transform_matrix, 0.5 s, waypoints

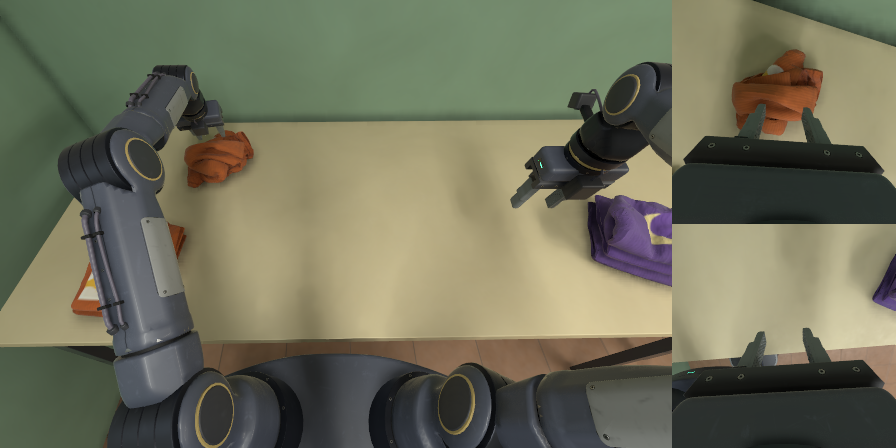R 388 -356 272, 17 0 -99, 0 -100 0, 53. L 742 352 145, 43 9 -90, 20 -98 0, 52. Base. Head 0 54. Camera 46 0 680, 58 0 -81, 0 -100 0
right matrix: 0.985 0.002 0.171 0.388 0.002 -1.000 0.000 -0.356 0.171 0.000 -0.985 0.272; gripper: 0.053
left matrix: 0.878 0.205 0.432 0.742 0.185 -0.979 0.089 0.352 0.441 0.002 -0.897 0.145; gripper: 0.052
base: 0.000 0.000 0.000
head: -0.002 0.948

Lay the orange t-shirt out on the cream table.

right matrix: 0.985 0.003 0.171 0.388 0.002 -1.000 0.000 -0.356 0.171 0.000 -0.985 0.272
left matrix: 0.880 0.085 0.468 0.771 0.075 -0.996 0.041 0.303 0.470 -0.001 -0.883 0.076; gripper: 0.041
